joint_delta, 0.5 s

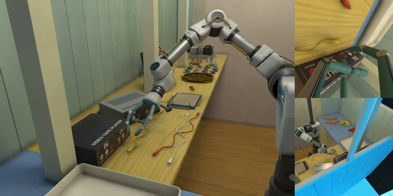R joints 134 16 -143 98 -147 -20 -96, 612 112 68, 22 78 -59, 16 57 81, 52, tips 0 52 156, 20 11 200, -20 11 200. Torso joints 302. Camera 237 888 553, 35 -87 -36, -93 -36 -3

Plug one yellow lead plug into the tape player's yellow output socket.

R414497536481499557454499t500500501i500500500m500500500
